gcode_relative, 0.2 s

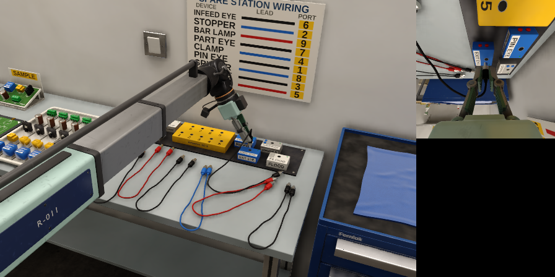R 957 -153 82, 3 -51 -86, 100 7 -1, 13. Base. Camera -130 -475 753, 79 33 -52, 39 -92 1

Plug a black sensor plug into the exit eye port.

G91 G1 X2.8 Y-1.5 Z-2.1 A0.0 B0.0 C0.0 S0.0
